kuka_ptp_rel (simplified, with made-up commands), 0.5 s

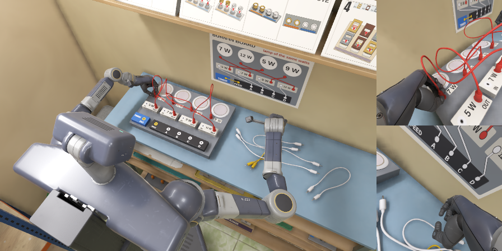R joints 54 74 -86 72 64 -53 16, 630 -320 54, 0 0 -100, 100 8 0, 6, tips 17 32 106, 18 62 108, 6 43 74, -10 41 66, -21 39 60. L joints 58 63 -72 66 92 -60 -22, 596 283 57, -4 -36 -93, -92 37 -11, 1, tips 13 -39 124, 24 -56 126, 5 -55 125, -10 -43 56, -22 -42 51. Torso joints 526. Base. Camera -112 -419 1202, 44 33 -83, 47 -88 -9

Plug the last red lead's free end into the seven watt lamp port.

R: GRIP(6.2)
L: PTP_REL {A1 0.05, A2 -0.07, A3 -0.16, A4 0.29, A5 -0.25, A6 0.02, A7 0.41}
L: GRIP(12.0)
L: SET_thumb({thumb_x -2.9, thumb_y 21.3, thumb_z 6.1})
L: SET_index({index_x 3.0, index_y -19.1, index_z 4.4})
L: SET_middle({middle_x -0.5, middle_y -14.7, middle_z 4.3})
